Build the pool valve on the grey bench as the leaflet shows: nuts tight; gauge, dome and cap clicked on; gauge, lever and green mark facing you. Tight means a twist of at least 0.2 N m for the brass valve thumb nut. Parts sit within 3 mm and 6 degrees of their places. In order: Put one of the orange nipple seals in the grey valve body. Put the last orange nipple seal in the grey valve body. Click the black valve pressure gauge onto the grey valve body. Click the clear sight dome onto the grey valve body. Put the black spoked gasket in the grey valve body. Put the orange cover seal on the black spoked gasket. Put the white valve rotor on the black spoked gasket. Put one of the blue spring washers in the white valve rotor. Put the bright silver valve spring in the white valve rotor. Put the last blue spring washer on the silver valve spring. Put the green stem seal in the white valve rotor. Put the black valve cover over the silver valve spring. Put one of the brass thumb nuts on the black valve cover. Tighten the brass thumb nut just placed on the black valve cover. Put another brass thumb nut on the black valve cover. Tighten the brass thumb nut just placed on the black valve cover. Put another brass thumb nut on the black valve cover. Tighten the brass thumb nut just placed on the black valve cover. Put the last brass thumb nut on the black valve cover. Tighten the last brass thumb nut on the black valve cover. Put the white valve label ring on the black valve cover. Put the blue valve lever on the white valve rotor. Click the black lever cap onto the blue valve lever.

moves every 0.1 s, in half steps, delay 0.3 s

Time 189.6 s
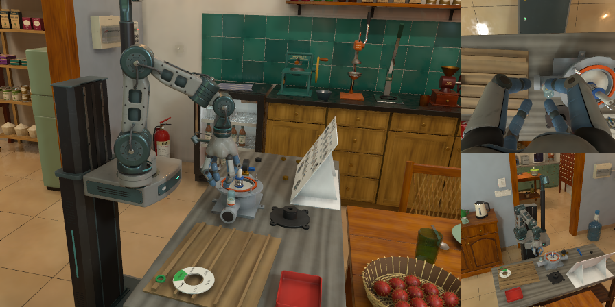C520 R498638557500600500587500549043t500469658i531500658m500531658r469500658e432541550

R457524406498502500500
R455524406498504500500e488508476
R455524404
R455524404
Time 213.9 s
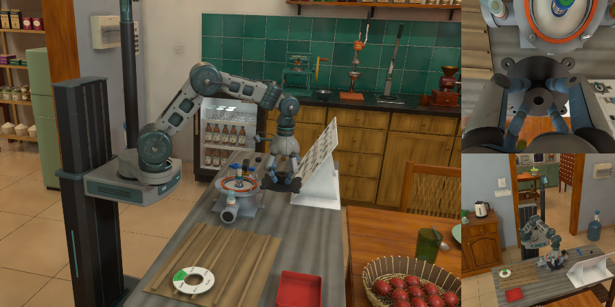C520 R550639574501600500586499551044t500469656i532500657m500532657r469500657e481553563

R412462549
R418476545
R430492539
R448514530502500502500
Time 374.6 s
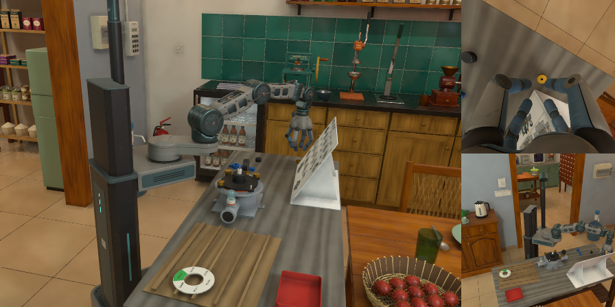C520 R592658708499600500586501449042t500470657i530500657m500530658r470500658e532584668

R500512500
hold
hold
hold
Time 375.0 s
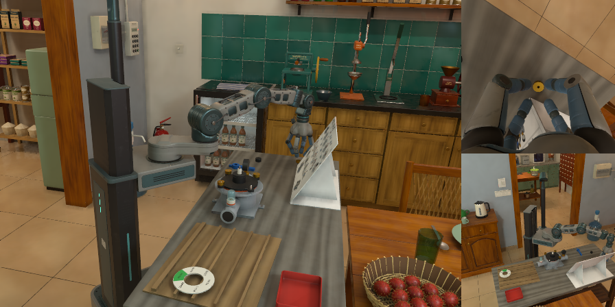C520 R593666710500600500587500452042t500470657i530500657m500530658r470500658e533589671

hold
R502504499496504500500
R503510501493508500500
R502518503488514500500
R499522503486518499500
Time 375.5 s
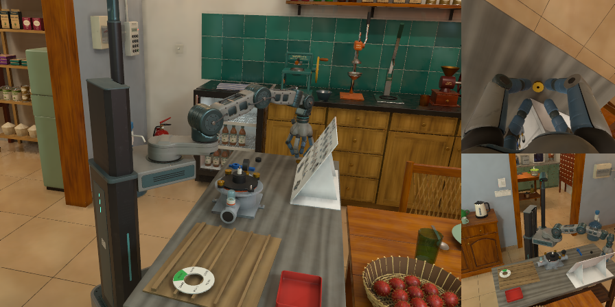C520 R593666709500600500587500451042t500470657i530500657m500530658r470500658e533589670

R498526501487514498500
R498528501492508498500
R501524497
R499516498
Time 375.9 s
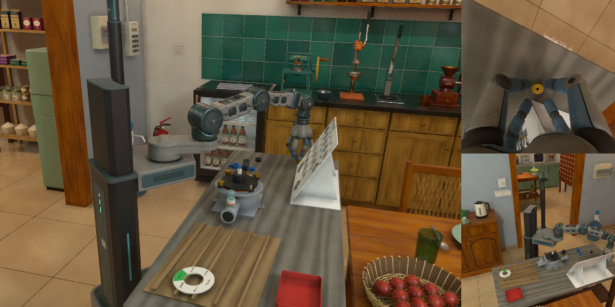C520 R593670710499600492582496442042t500470657i530500657m500530658r470500658e533593677

R499508498
hold
hold
hold
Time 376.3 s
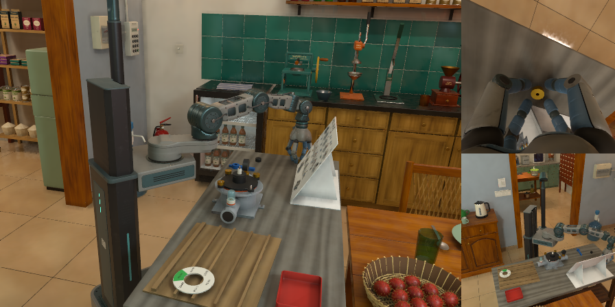C520 R593674709499599490580494441042t500470657i530500657m500530658r470500658e533596681

hold
Rt500505500i494500500m500494500r506500500
Rt500512500i488500500m500488500r512500500
Ri488500500m500488500r512500500
Rt500506500i494500500m500494500r506500500
Rt500504498i493500497m500492497r507500497
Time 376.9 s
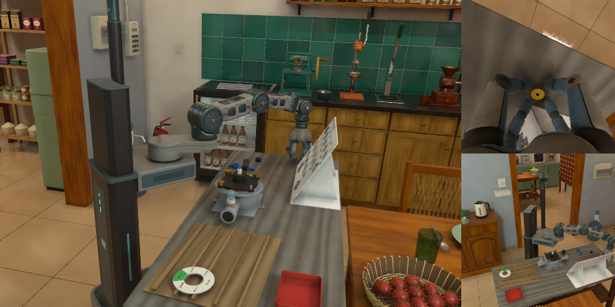C520 R593674709500599490580494441040t500470657i530500657m500530658r470500658e533596681

Rt500509494i485500491m500484491r516500491
Rt500514492i478500487m500477487r523500487
Rt500513493
R500496500t500512494i480500489m500479488r521500488
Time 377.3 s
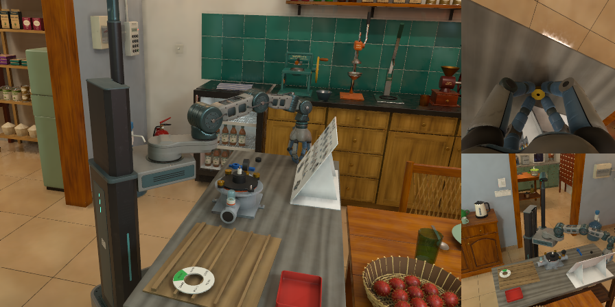C520 R593674709500599490580494441024t500479658i522500658m500522659r478500659e533596681

R499486503
R499472503
R500460504
R499456503
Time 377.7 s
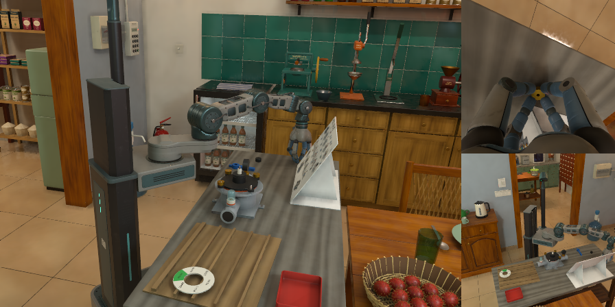C520 R593674709500599490580494441020t500480656i520500656m500520657r480500657e533596681

R498470504
hold
hold
hold
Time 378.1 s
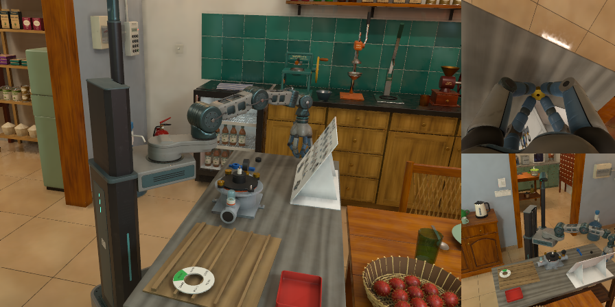C520 R593667710500599490580494441020t500480656i520500656m500520657r481500657e532593683

hold
R487504498e499496482
R471508494e493492460
R452510486e482484443
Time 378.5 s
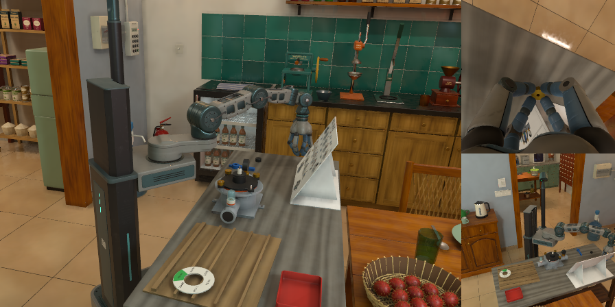C520 R593665710500599490580494441020t500480656i520500656m500520657r481500657e531592683

R439516487e475482443
R445526491
R462534495
R482530497
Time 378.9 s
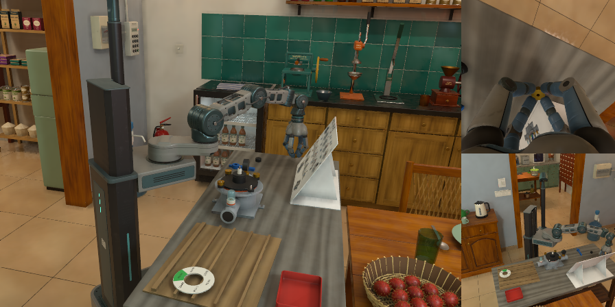C520 R586667709500599489580493441020t500480656i520500656m500520657r481500657e529590677

R493522500
R500510500
hold
hold
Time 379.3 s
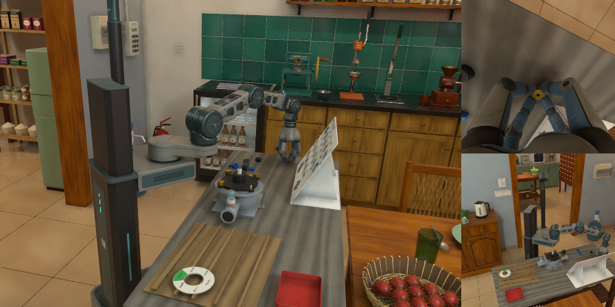C520 R579674708500599489580494441020t500480656i520500656m500520657r481500657e526589671

hold
Rt500506498i490500496m500489495r511500495
Rt500500501i501500500m500501500r499500500
Rt500498500i502500500m500502500r498500500
Rt500496500i504500500m500504500r496500500
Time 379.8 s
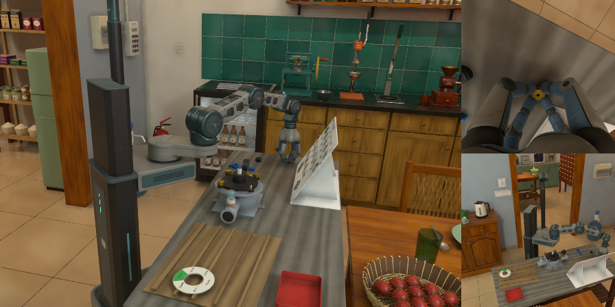C520 R579674708500599490580494441020t500480656i520500656m500520657r481500657e526590671

Rt500492500i508500500m500509500r491500500
Rt500491500i509500500m500509500r491500500
Rt500494500i506500500m500507500
Rm500503500r497500500
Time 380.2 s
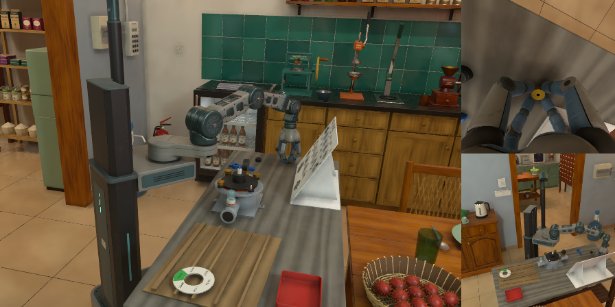C520 R579674708500599490580494441026t500478657i522500657m500522657r478500657e526590670

R501502497504500500500
R500502496516500500500
R500500496519500500500
R500500496512500500500t500500501
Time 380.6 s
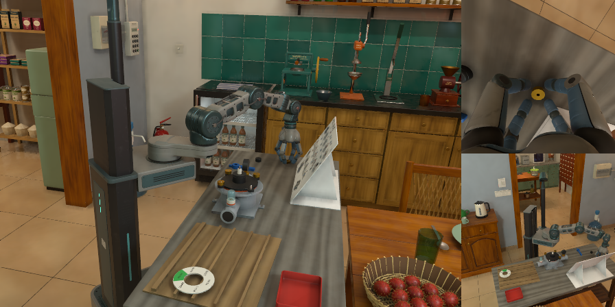C520 R579674708500599490580494441042t500470657i530500657m500531657r470500657e526590670

R499500503504500500500
hold
hold
hold
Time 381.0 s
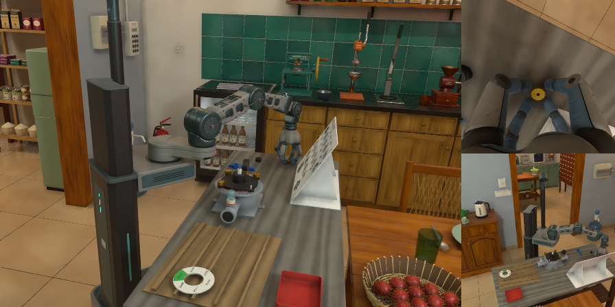C520 R579675707500600499580499441042t500470657i530500657m500531657r470500657e526589663

hold
Rt500507500i495500501m500494500r506500500
Rt500513499i489500500m500488500r512500500
Rt500513499i489500500
Rt500506500i489500500m500489500r511500500
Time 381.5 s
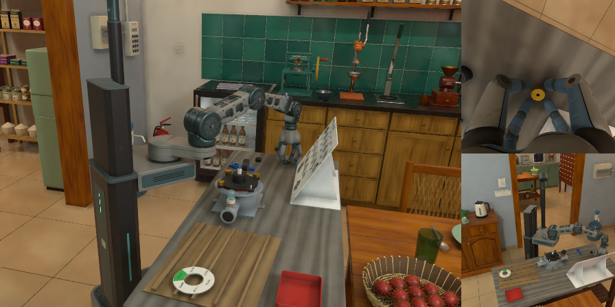C520 R579675707500600499580500440042t500470658i530500657m500531657r470500657e526589663

Rt500499500i498500500m500500499r505500500
Rt500504498i495500497m500494497r505500497
Rt500510495i487500492m500485492r513500492
Rt500515492i478500488m500477488r521500488
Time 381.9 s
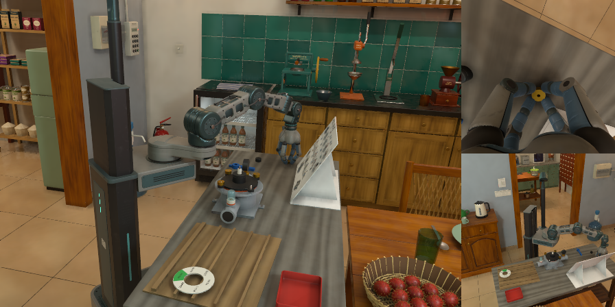C520 R579675707500600500580500440022t500480658i521500658m500522658r479500658e526589663

R500498500t500515493i478500488m500477488r521500488
R500486500t500514493
R500470500
R500458500
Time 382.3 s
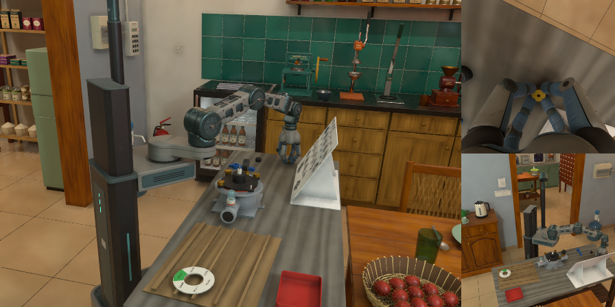C520 R579675707500600499580500440020t500482657i520500657m500521657r481500657e526589663

R500456500e494486494
R500470500
hold
hold
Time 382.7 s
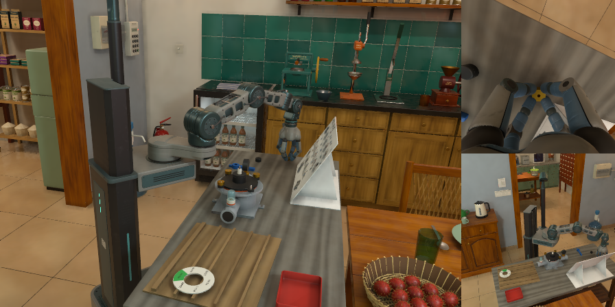C520 R579669707500600500580500440019t500482657i520500657m500520657r481500657e526586663

hold
hold
R494496485500498500500
R486492469500494500500
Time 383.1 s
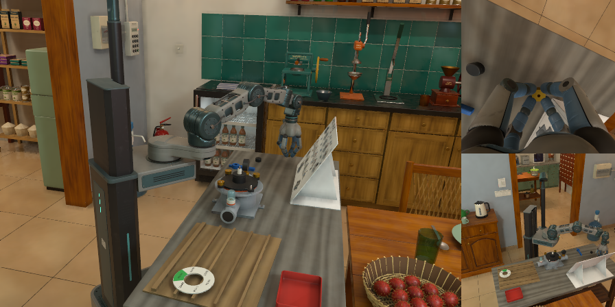C520 R579666707500600499580500440019t500482657i520500657m500520657r481500657e525585662

R477484442500480500500
R467480422500464500500
R463476406501452502500
R461474402499444503500
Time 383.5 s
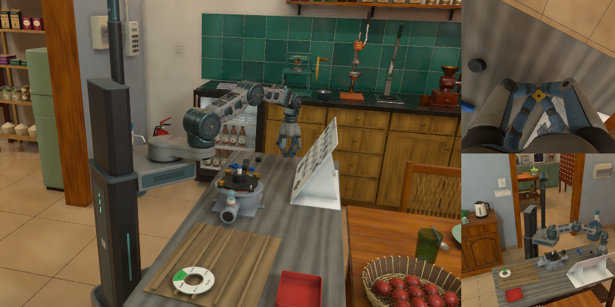C520 R578665706500600499581499441019t500482657i520500657m500520657r481500657e524583659

R461474402499436503500e454462423
R460476405498430501500
R458474402498426501500
R461474402499422503500
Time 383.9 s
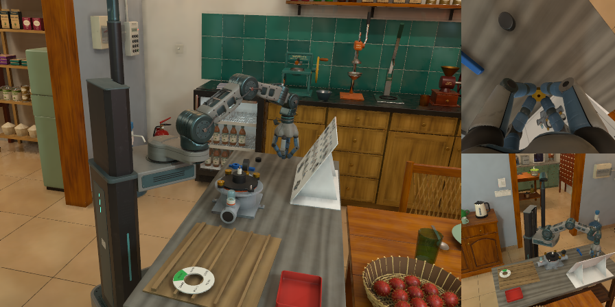C520 R570660686501600500596499471019t500482657i520500657m500520657r481500657e516573644

R461476402499418503500
R461476402499416503500
R461474402498414501500
R462474404498412501500e443472443
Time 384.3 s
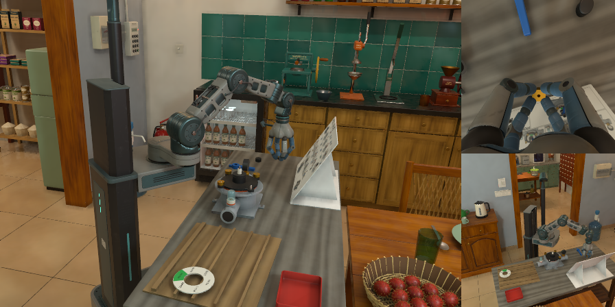C520 R563656668501600500598499518019t500482657i520500657m500520657r481500657e505565629

R461476402498412501500
R459476403499412503500
R462476404499414503500
R462474404498414501500
